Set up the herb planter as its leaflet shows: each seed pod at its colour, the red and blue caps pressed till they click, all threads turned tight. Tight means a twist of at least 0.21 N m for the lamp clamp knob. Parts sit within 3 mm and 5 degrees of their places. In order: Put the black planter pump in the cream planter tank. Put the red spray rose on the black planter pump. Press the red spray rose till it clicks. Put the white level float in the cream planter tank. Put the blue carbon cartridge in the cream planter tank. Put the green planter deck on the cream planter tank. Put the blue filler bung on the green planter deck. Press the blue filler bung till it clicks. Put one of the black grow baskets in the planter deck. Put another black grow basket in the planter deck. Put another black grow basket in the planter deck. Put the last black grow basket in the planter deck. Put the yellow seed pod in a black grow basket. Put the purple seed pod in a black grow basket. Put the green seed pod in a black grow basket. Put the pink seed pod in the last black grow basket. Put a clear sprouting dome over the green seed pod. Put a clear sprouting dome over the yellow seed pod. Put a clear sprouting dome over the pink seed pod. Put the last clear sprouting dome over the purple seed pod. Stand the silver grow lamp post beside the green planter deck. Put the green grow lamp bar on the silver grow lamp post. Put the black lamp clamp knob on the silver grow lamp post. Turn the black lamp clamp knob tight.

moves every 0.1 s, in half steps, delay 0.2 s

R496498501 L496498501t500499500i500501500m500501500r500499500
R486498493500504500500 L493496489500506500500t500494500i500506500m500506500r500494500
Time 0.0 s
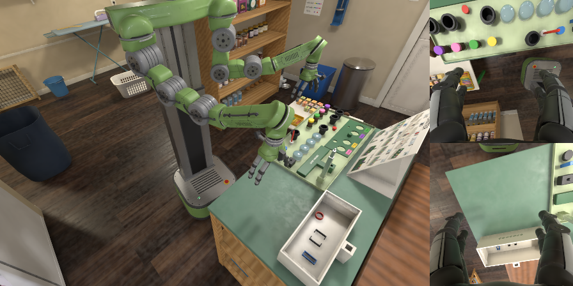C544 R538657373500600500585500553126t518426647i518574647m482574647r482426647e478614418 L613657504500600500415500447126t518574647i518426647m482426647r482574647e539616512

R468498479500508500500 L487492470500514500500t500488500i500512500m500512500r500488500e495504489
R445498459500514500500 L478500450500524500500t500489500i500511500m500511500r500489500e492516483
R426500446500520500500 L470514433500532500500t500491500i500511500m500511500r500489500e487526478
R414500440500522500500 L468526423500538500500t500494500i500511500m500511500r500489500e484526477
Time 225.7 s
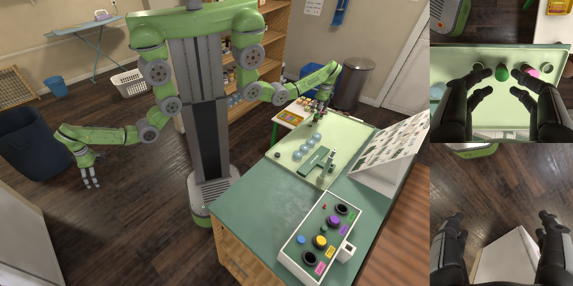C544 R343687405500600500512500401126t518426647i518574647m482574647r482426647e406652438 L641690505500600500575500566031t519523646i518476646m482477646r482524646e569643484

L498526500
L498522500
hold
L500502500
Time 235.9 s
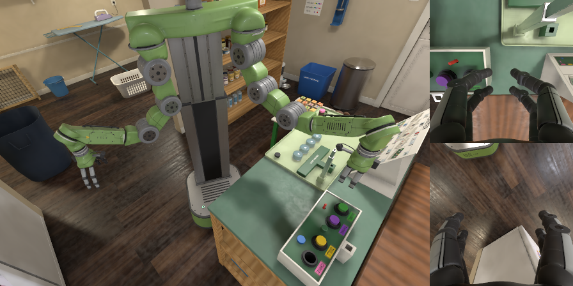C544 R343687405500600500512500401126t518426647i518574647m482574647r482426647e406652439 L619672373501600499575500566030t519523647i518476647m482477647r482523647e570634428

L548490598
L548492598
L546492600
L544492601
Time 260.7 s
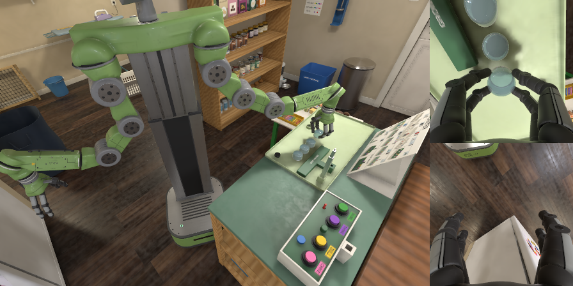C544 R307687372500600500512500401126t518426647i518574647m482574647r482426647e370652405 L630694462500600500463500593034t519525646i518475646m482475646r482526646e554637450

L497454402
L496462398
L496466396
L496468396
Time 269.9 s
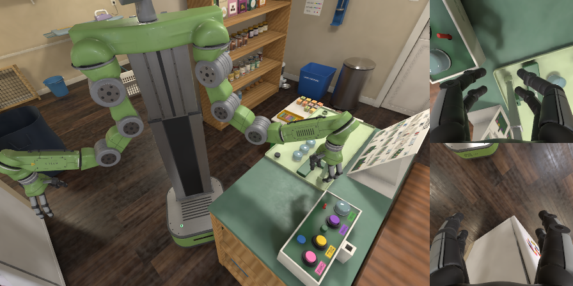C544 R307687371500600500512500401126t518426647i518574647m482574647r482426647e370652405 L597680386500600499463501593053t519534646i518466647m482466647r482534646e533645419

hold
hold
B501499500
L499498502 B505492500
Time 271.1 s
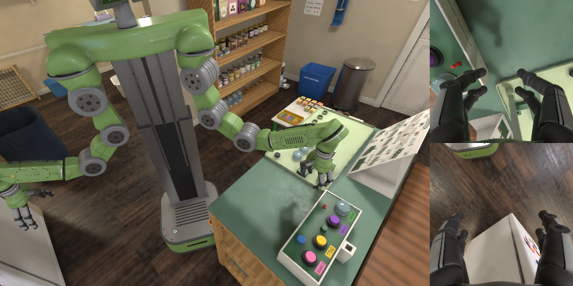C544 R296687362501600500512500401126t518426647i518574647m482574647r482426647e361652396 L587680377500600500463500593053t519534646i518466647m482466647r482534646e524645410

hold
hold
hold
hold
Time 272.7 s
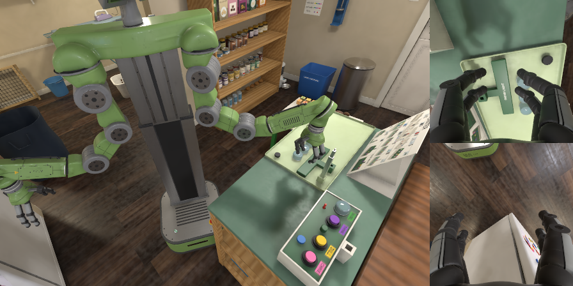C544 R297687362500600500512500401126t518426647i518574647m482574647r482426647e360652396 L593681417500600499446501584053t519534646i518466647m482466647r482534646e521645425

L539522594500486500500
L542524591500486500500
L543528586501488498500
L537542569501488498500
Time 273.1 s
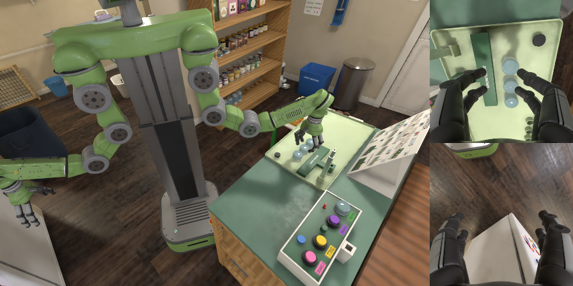C544 R297687363500600500512500401126t518426647i518574647m482574647r482426647e360652396 L601687437499600499438500578053t519534646i518466647m482466647r482534646e528646433

L528552547501490498500
L514548523501494498500
L504534507
L500518500
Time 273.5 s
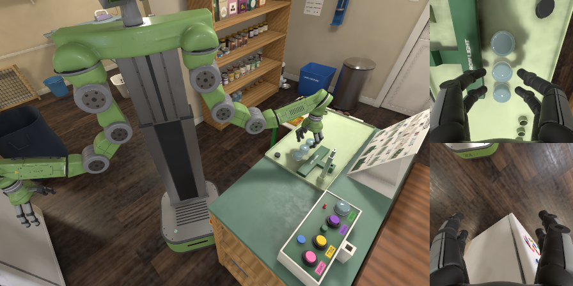C544 R297687363500600500512500401126t518426647i518574647m482574647r482426647e360652396 L607697446499600499433500575053t519534646i518466647m482466647r482534646e532647437

hold
L498500499
hold
Le498468500
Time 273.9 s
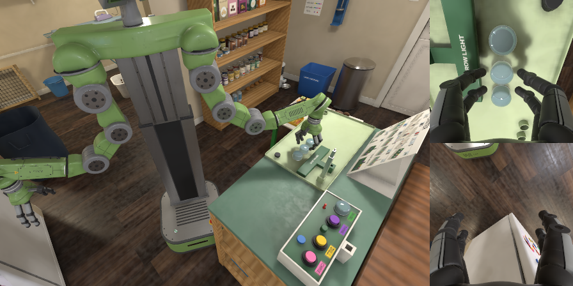C544 R297687363500600500512500401126t518426647i518574647m482574647r482426647e360652396 L607699446500600500433500575053t519534646i518466647m482466647r482534646e531648437

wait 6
L498506499
L496514499
L496522501
L498528500
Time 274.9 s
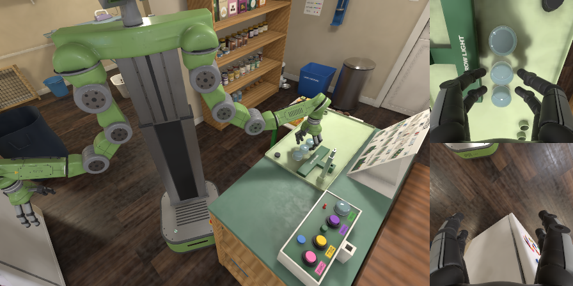C544 R297687363500600500512500401126t518426647i518574647m482574647r482426647e360652396 L606700446500600500434500575053t519534646i518466647m482466647r482534646e531649437

L500526500
L498522500
L498512500
hold
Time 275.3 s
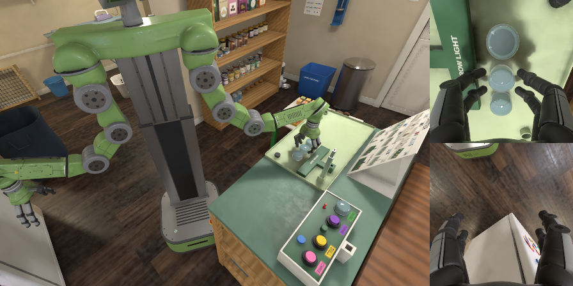C544 R297687363500600500512500401126t518426647i518574647m482574647r482426647e360652396 L606706446500600500434500575053t519534646i518466647m482466647r482534646e530650437

hold
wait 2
Lt500495500i500506500m500506500r500495500
Lt500489500i500511500m500511500r500489500
Lt500489500i500511500m500511500r500489500
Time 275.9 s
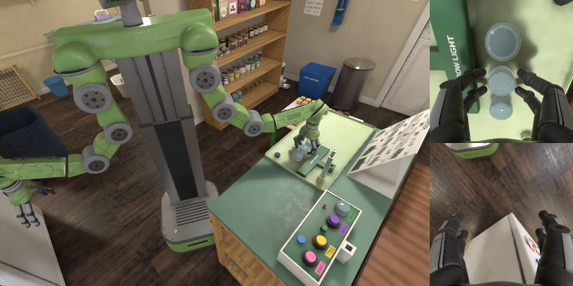C544 R297687363500600500512500401126t518426647i518574647m482574647r482426647e360652396 L606706446500600500433500575051t519533646i518467647m482467647r482533646e530650437

Lt500497499i500505499m500505499r500495499
Lt500499499i500504499m500504499r500496499
Lr500497499
Li500502499m500503499
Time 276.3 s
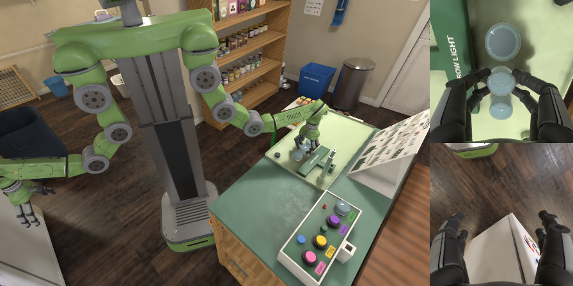C544 R297687363500600500512500401126t518426647i518574647m482574647r482426647e360652396 L606706446500600500433500575035t519526646i518475646m482474646r482526646e530650437

hold
hold
Li500502500
hold
hold
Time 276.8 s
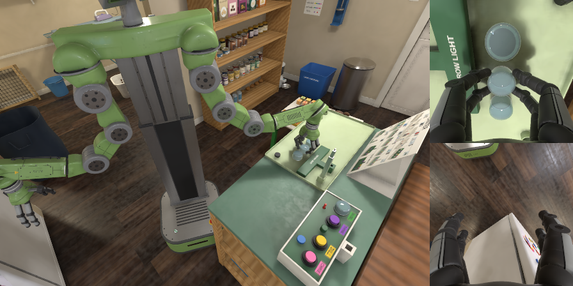C544 R297687363500600500512500401126t518426647i518574647m482574647r482426647e360652396 L606706446500600500433500575035t519526646i518475646m482475646r482526646e530650437

hold
hold
L498476500
L497452497
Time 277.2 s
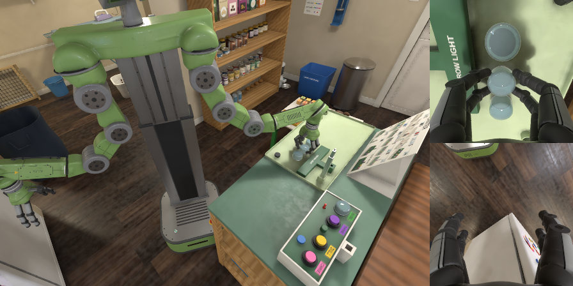C544 R297687363500600500512500401126t518426647i518574647m482574647r482426647e360652396 L606706446500600500433500575035t519526646i518475646m482475646r482526646e530650437

L488432482500502500500
L477422462
L463436437500504502500m500502500
L454458416
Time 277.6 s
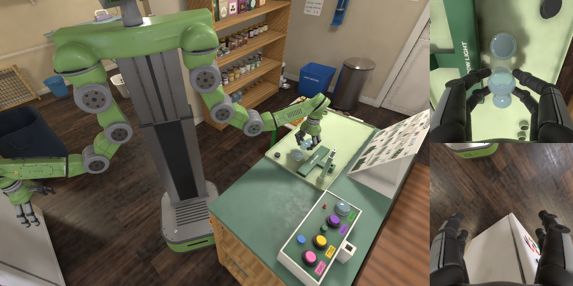C544 R297687363500600500512500401126t518426647i518574647m482574647r482426647e360652396 L603691440501600500434501575035t519526646i518475646m482475646r482526646e529649435

L453474404499504502500
L458480399499504502500
L464482398500504502500
L469482396m500503499
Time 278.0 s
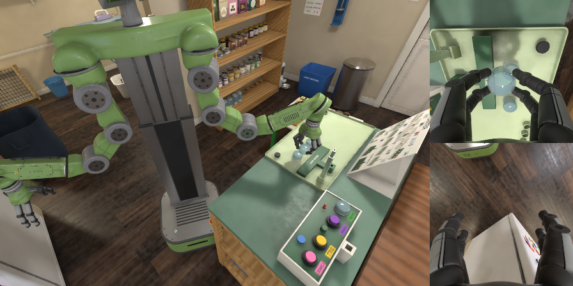C544 R297687362500600500512500401126t518426647i518574647m482574647r482426647e360652396 L593685419500600500437500577035t519526646i518475646m482474646r482526646e522649428

L473482395499504502500
L475482395
L477480394498504500500
L479482394498504500500
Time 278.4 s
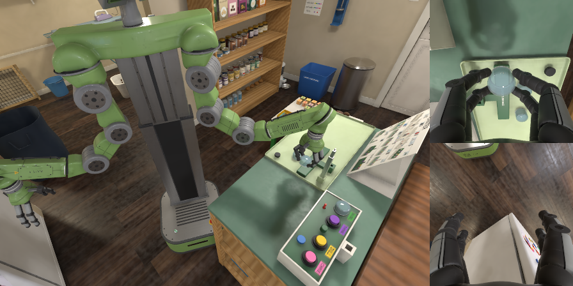C544 R297687362500600500512500401126t518426647i518574647m482574647r482426647e360652396 L587682396500600501439499579035t519526646i518475646m482475646r482526646e520647420

L481482395498504500500
L481480395498504500500
L481480395498504500500
L483480395498504500500
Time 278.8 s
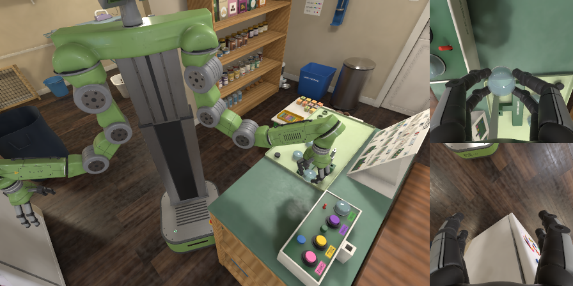C544 R297687362500600500512500401126t518426647i518574647m482574647r482426647e360652396 L584678376499600501441499581035t519526646i518475646m482475646r482526646e521643410

L483480395498504499500
L484480397498504499500
L482480397498504500500
L481478395498504500500
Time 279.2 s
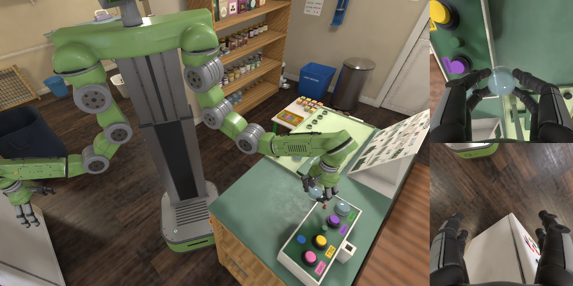C544 R297687362500600500512500401126t518426647i518574647m482574647r482426647e360652396 L580674352500600501443499582035t519526646i518475646m482475646r482526646e524639397

L483480395498504499500
L484486397498504499500
L484504407
L488522423496502499500
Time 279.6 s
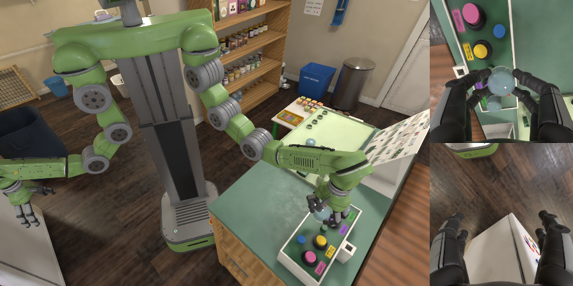C544 R297687362500600500512500401126t518426647i518574647m482574647r482426647e360652396 L576671329499600501446499584035t519526646i518475646m482475646r482526646e527632382

L494532456496502499500
L499534486
L500522502r500496499
L501506504
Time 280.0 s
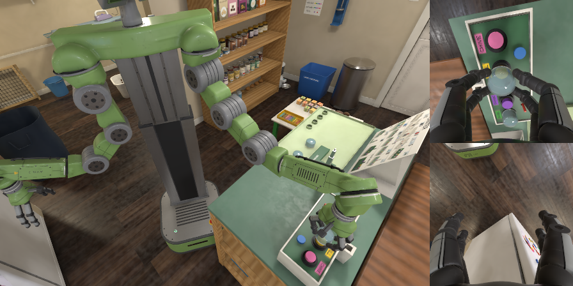C544 R297687362500600500512500401126t518426647i518574647m482574647r482426647e360652396 L574678317499600500447499585035t519526646i518475646m482475646r482526646e527629376

hold
hold
hold
hold
hold
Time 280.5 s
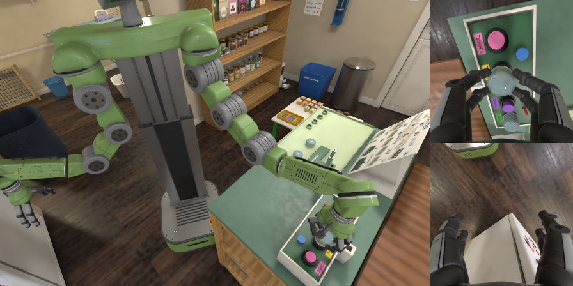C544 R297687362500600500512500401126t518426647i518574647m482574647r482426647e360652396 L575678317500600499447500585035t519526646i518475646m482475646r482526646e527630377

hold
hold
L501498504
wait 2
L499498502
hold
L499500502
L501506506496502507500
L504512507493502514500
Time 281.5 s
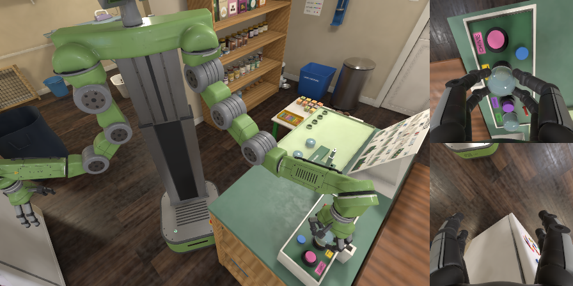C544 R297687362500600500512500401126t518426647i518574647m482574647r482426647e360652396 L575678318500600499447500585035t519526646i518475646m482475646r482526646e527630377

L506514509491500514500
L506514509489498515500
L506516507490500517500
L505516505491500514500
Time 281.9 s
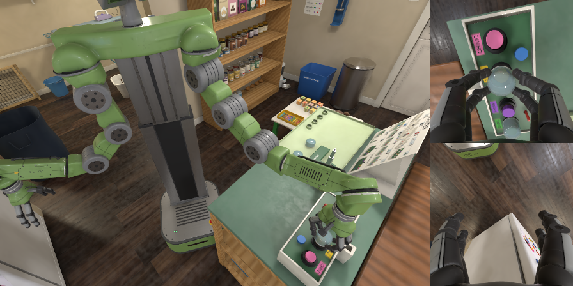C544 R297687362500600500512500401126t518426647i518574647m482574647r482426647e360652396 L576681319489599493447500585035t519526646i518475646m482475646r482526646e530629379

L501510504494500508500
L499504502497500503500
L496500499
L494500499
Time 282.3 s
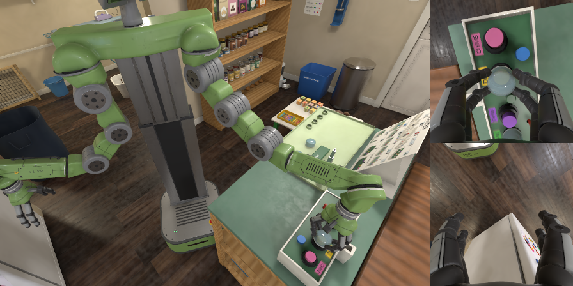C544 R297687362500600500512500401126t518426647i518574647m482574647r482426647e360652396 L576684319482598489447500585035t519526646i518475646m482475646r482526646e533628380

L494500499
L493500497501500498500
L493500497504500493500
L494502499507500488500i500503499
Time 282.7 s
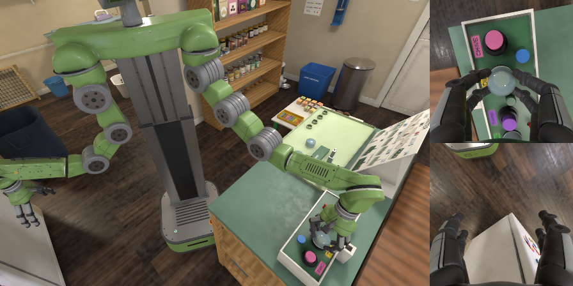C544 R297687362500600500512500401126t518426647i518574647m482574647r482426647e360652396 L575684318483598489447500585035t519526646i518475646m482475646r482526646e532629380

L494502499509500486500
L493502497508500484500
L494502499508500484500
L496502499509500486500
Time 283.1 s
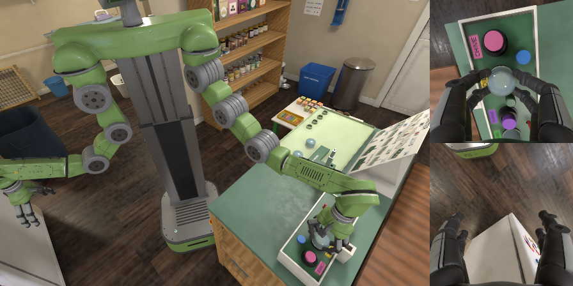C544 R297687362500600500512500401126t518426647i518574647m482574647r482426647e360652396 L574685318493600495447500585035t519526646i518475646m482475646r482526646e528631379

L500504502506500492500
L503506503m500502500
L503506503
L500504502
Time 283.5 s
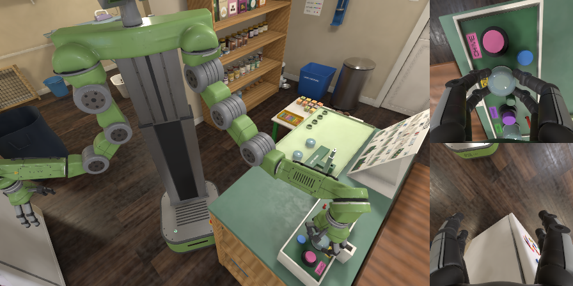C544 R297687362500600500512500401126t518426647i518574647m482574647r482426647e360652396 L574686318499600500447500585035t519526646i518475646m482475646r482526646e526632377

hold
hold
L499500502t500499500i500501500m500501500r500498500
L499498502t500501500i500501500m500501500r500500501
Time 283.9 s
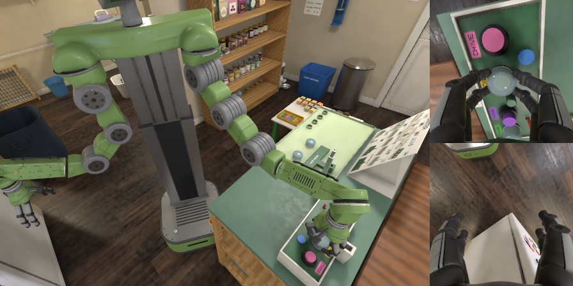C544 R297687362500600500512500401126t518426647i518574647m482574647r482426647e360652396 L574687318499600500447500585035t519526646i518475646m482474646r482526646e526632377

Li500499500m500499500r500501500
Lt500502500i500498500m500498500r500502500
Lt500502500i500497500m500497500r500502500
Lt500503500i500497500m500497500r500503500
Lt500505500i500493500m500493500r500506500
Lt500505500
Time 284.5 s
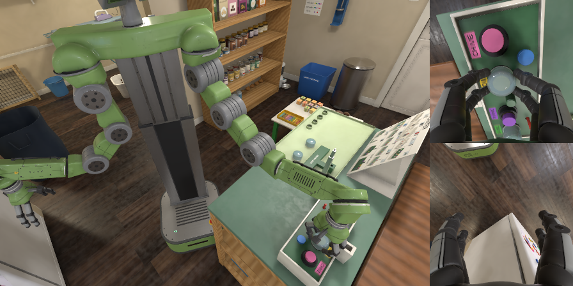C544 R297687362500600500512500401126t518426647i518574647m482574647r482426647e360652396 L574687318499600500447500585040t519528646i518472646m482472647r482528647e526632377

Lr500504500
hold
L500494502
L500476502r500501500
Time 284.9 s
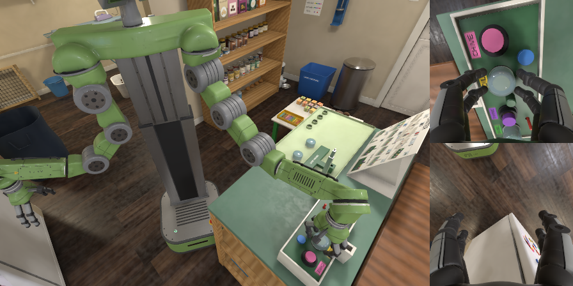C544 R297687362500600500512500401126t518426647i518574647m482574647r482426647e360652396 L574687318499600500447500585051t519534646i518466646m482466647r482534646e526632377

L499456506
L503444528500506500500
L509444553500512500500
L513464581500514500500
